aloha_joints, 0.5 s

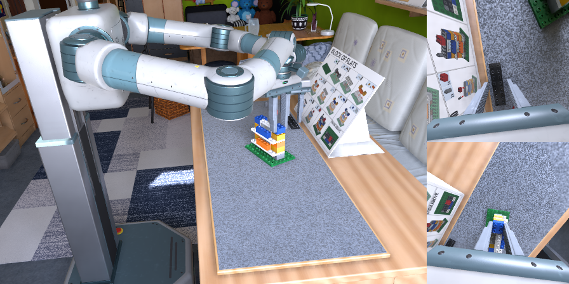R joints 83 38 -81 101 -95 95 -51, 612 -191 132, 0 0 -100, -91 -41 0, 30. L joints 78 14 -86 65 -101 85 -39, 729 77 25, 0 0 -100, -100 -2 0, 52. Torso joints 711. Base. Camera 359 -1202 630, 4 88 -47, 100 -8 -6
[1.357, 0.253, -1.505, 1.130, -1.768, 1.487, -0.675, 0.41, 1.443, 0.656, -1.419, 1.770, -1.655, 1.660, -0.887, 0.24, 0.711, 0.000, 0.000, 0.000]

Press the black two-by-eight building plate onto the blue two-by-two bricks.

[1.357, 0.250, -1.505, 1.123, -1.767, 1.488, -0.679, 0.01, 1.428, 0.657, -1.426, 1.767, -1.669, 1.647, -0.891, 0.16, 0.711, 0.000, 0.000, 0.000]
